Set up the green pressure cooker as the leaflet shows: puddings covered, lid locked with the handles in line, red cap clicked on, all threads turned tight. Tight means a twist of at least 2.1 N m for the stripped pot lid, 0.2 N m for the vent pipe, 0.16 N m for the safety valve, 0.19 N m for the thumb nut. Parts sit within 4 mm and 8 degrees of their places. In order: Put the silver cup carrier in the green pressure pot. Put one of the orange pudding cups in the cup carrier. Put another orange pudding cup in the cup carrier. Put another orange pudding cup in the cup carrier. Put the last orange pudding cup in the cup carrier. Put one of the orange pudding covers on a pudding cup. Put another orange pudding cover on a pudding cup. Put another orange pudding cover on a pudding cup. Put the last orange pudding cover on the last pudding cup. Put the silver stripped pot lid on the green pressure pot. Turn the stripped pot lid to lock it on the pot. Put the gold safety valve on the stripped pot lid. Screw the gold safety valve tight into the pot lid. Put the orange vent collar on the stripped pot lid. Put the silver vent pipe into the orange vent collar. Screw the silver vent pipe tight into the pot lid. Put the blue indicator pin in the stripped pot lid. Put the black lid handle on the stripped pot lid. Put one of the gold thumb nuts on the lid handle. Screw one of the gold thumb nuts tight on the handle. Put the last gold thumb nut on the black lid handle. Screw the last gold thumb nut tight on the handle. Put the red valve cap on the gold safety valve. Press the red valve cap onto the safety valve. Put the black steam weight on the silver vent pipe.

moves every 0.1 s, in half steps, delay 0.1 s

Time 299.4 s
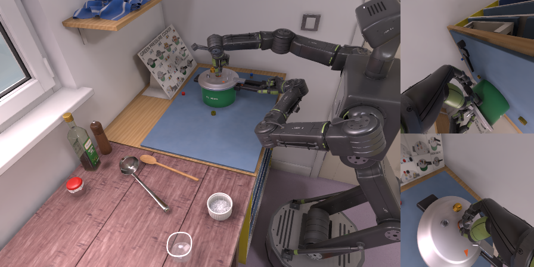C542 R510676555500600500526500597020t515529624i524564625m507564625r490543556l478542551e581630532 L561692530411530533458473413024t515473624i524436626m506434626r490457556l478458551e553674433

R502496496500494500500t500496500i500505500m500505500r500499500 Lt500488497i499503499m500509497
R502498496500474500500t500495500i500506500m500507500r500499502l500499501e519494525 Lt500487496i499504498
R502498496500438500500m499504500r500501504l500500503
R503498499500412500500t500498500i500502500r500499505l500499504 Lt500487497i499503499
R504496497499400502500e574496577 Lm500510496
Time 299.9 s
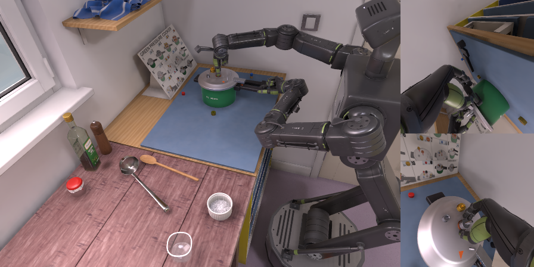C542 R510676556501600500493500600032t515523625i524570625m507571625r490541559l478541553e586629539 L561692530411530534458473413023t515473624i524436625m506434626r490457556l478458551e553674433

R503496495499396502500r500500502l501498505
R501496494500394500500i500501500r500500502l501498503
R501498494500396500500r500500502l501499503e563516544
R502498496499402502500r500500502
R502496496499408502500r500500502l500500501
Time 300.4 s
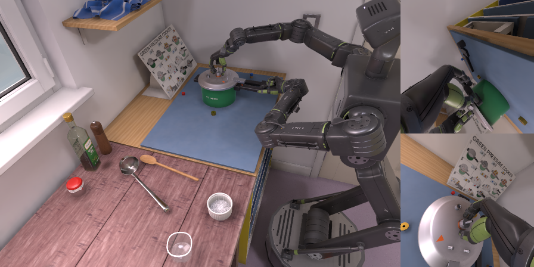C542 R510676555501600501414500550033t515523625i524571625m506570625r490540563l479539558e606630556 L561692530411530533458473413023t515473624i524436625m506434625r490457556l478458551e552675432

R502496496499412502500r500500502l500500501
R502498496499416502500
R501498498499428502500r500500501
R500498496500460500500
R502496496500486500500
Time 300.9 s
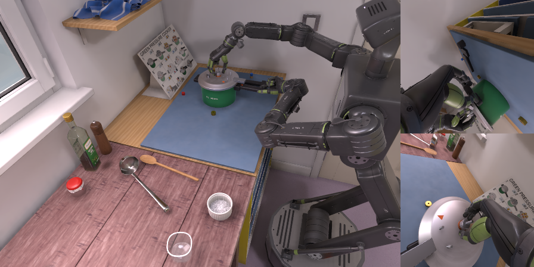C542 R510675555499600500402499479033t515523625i524571625m506570625r490541565l478539560e609636558 L561692530411530533458473413023t515473624i524436625m506434625r490457556l478458551e552675432

hold
hold
R502498496500504500500t500509500i500493500m500491500
Rt500513500i500489500m500488500
R499498497502506501500i500489500m500489500
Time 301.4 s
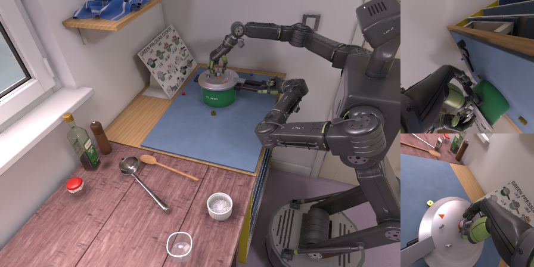C542 R510675555499600500402499478025t515527625i524567625m506566626r490540566l478539560e608637558 L561692530411530533459473413023t515473624i524436625m506434625r490457556l478458551e552675432

R501498498503512499500t500505498i499500499m500498498
R501498498501538498500t502518493i498498498m499493495r500500498l501500498e512482504
R501498498500568500500t503526489i498494496m499489493r500500497
R501496498500584500500t502521492i499494498m500490495l501500497
R499496497500590500500t501525491i499489497m500486495r500500497
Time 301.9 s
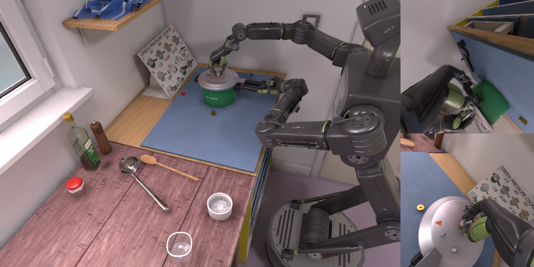C542 R510676555500600500401500514018t516531624i523563624m506565625r490540563l479539558e610633558 L561692530411530533459472413023t515473624i524436625m506434625r490457556l478458551e552674432

R499496497500596500500t501527489i498487496m500484494r500500497l501500497
R499496497502602501500t502531487i498486495m499483493
R501496498502604501500r500500497l500500498
R501494498500592500500t502528489i498489497m499485494l500500498
R503496499500578500500t503531487i497488496m500484493r500501497l500500498
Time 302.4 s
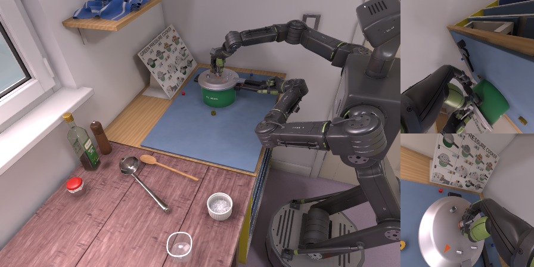C542 R509676555500600501451499587017t515531624i524562624m505564625r490540559l479539554e599629551 L561692530411530533458473413023t515473624i524436625m506433625r490457556l478458551e552674432

R504496500500570500500t504528488i497490496m500485493l500501498
R504496500500570500500t506531486i497488495m500483492e445496439
R504496500501570498500r499501499l500501499 Lt499488497
R505494498501564498500i498488496l500501499
R507494499500538500500t511532487r500501499
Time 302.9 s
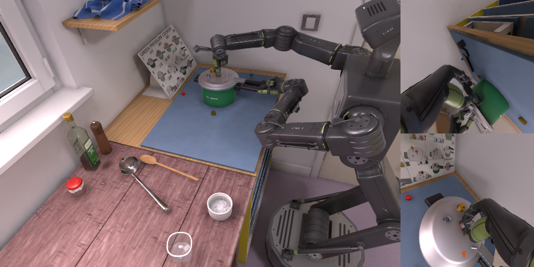C542 R509676555500600500515500599017t509531623i524562624m507564625r490541557l478540552e584629536 L561692530411530533458473413023t515473624i524436625m506434625r490457556l478458551e553675433

hold
Rt514532487r500501499l500501499
hold
R505496498t511523492i498492498m498487495
Rt503507499i499498500m499496499l500499500
R505498498498498499500t499499500i500501500m500501500r500499501l500499501
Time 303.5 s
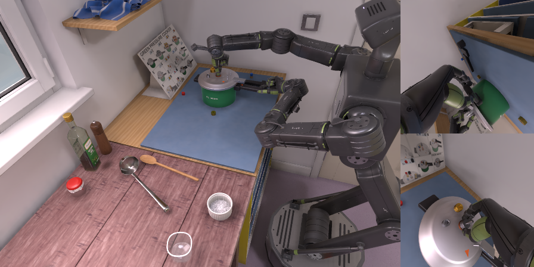C542 R509676555500600501525500597017t509531624i524561624m507564625r490543556l478542551e581630531 L561692530411530533459473413023t515473624i524436625m506434625r490457556l478458551e553675433

R505498498498494499500t499497500i500503500m501503500
R504498497500494500500t500495500i500505500m501506500
R502498496500492500500t503493500i500509500m500506500r500500502l501500501
R503498495500482500500t505495500i499506500r500499506l501499505
R501496494500452500500t505498500m499501499r500499505
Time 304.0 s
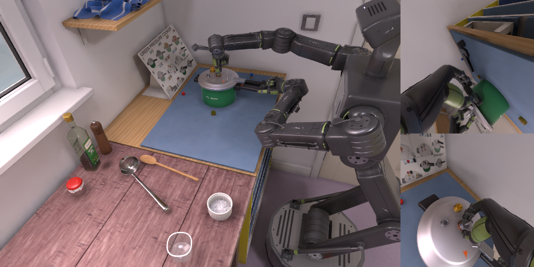C542 R510676556500600500522500598026t508526624i524565625m507569626r490542557l478541551e582630533 L561692530411530533459473413023t515473624i524436625m506434625r490457556l478458551e552675433

R502496496500424500500i499500501m499500500l500499503
R504496497500408500500t502501501r500500502l500500502e567498573
R504496497499400502500t501501500r500500502
R503498495497396501500r500500502l501500502e571506560
R501500494500400500500t501500500r500500502
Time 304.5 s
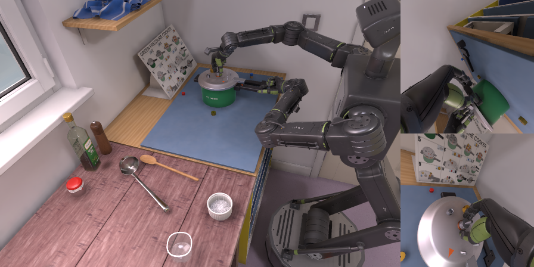C542 R510675556500600501453499588033t514523624i523570626m506571625r490541563l478540557e597629550 L561692530411530533459473413023t515473624i524436625m506434625r490457556l478458551e553674433

R500496496501432503500r500500502l500500502 Lt498489497i500502499m500508497
R502496496499474502500 Lt498491498i500501500m500507498
Rl500500501
R500498496500500500500
hold
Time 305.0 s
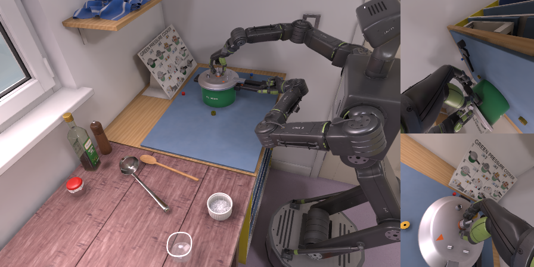C542 R510676555500600501416499554033t515523624i523570626m506571625r490541565l478540559e607631556 L561692530411530533458473413024t515473624i524436625m506433625r490457556l478458551e552674432

Rt500504500i500496500m500496500
R501496498t500512500i500488500m500488500
Rt500512500m500488500
Rt500507499i500496499m500496499
Rt502518493i499492496m500494495r500500498l501500498
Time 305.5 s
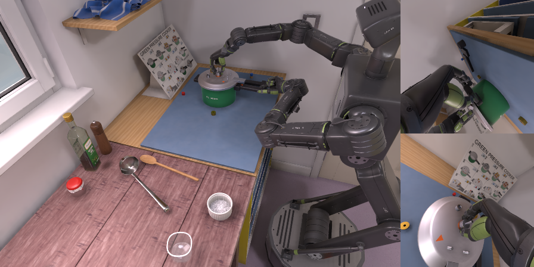C542 R509675556500600501416499555020t515528625i524563627m506564627r490541566l478539559e606631556 L561692530411530533458473413024t515473624i524435626m506433626r490457556l478458551e552674432

Rt503529488i498487494m499488493r500500497
Rt504530487i497485494m499487493l501500497
R502496496500516500500t504530487m499486494r500500497
R501496498500534500500r500500497l500500498
R501496498500544500500t506529487l500500498
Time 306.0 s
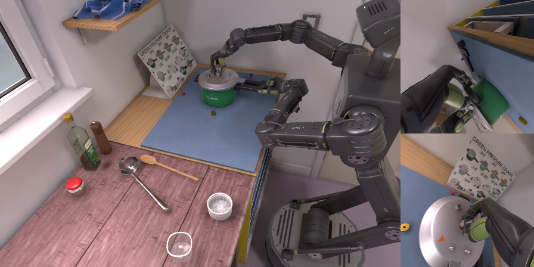C542 R510676555500600500421500561017t513531624i524562625m505564625r490540562l479540556e606631556 L561692530411530533458473413024t515473624i524435626m506433626r490457556l478458551e552674432

R502496501500548500500r500500497l500500498
R502496501500548500500e466488474
R503494499500546500500t511530487m500485493r500501497l500501498
R503494499503530499500
R504494500501512498500t515530488l500501498
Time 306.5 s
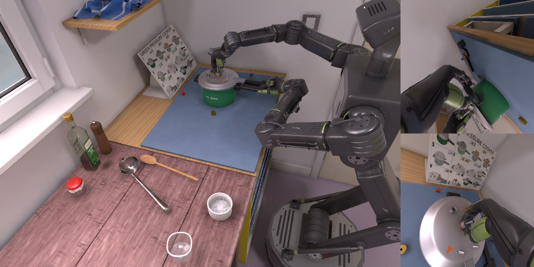C542 R509676555500600500452500588016t507532623i524561625m505564625r490541558l479540553e598629550 L561692530411530533458473413024t515473624i524435626m506433626r490457556l478458551e552675432

R504494500500504500500t516530487r499501498
hold
Rt514526490i498488496m500487494l500501499
R503494499500500500500t506511497i499495498m500494498r501500500
R503494499500498500500t499499500i500501500m500501500r501499501l500500501
R504496497500496500500t499497500i500503500m499503500l500499501
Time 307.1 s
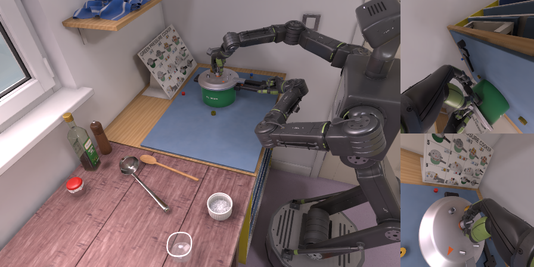C542 R509676555500600500454500589017t508531623i524561625m506564625r490542556l478542551e597629550 L561692530411530533458473413024t515473624i524435626m506433626r490457556l478458551e552674433

R504496497501494498500t500496500i500505500m500505500r500500501
R502496496501492498500t503493500i500508500m500507500r500499502l500500502
R500498496500490500500t505494501m501503501r499501504l500500502
R501498494500464500500t506497501i500504501m501501500r499500505l501499505 Lt499491497i499502499
R503498495500430500500r500500504l501499503
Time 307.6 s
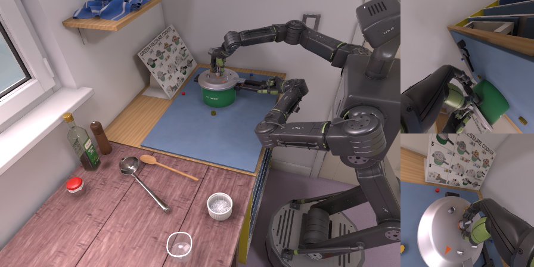C542 R510676556500600501450500586030t509525623i524569625m506571625r491541558l478541553e598629551 L561692530411530533459473413024t515473624i524435626m506433626r490457556l478458551e552674433

R504498497499412502500t503500500r500500502l500500503
R504496497499410502500r500500502l500500502e544514528
R502496496499440502500t501500500r500500502
R499494497501476503500r500500502
Rr500500502l501500501
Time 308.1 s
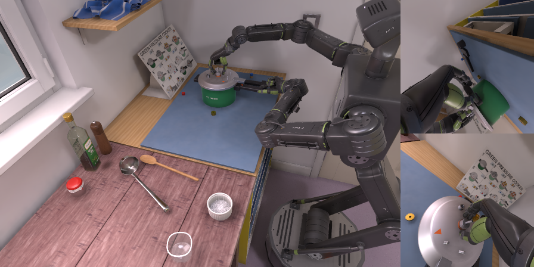C542 R510676556499600500406499535033t515523624i524571626m507570625r490541564l478540558e609632558 L561692531411530533459473413024t515473624i524436625m506433625r490457556l478458551e552674432

R502496496500500500500
Rt500503500i500495499m500497500r500499501l501499501
Rt500511500i500487499m500489500l500499501
Rt500511500i500488500m500489500
Rt500506500i499498500m500496500
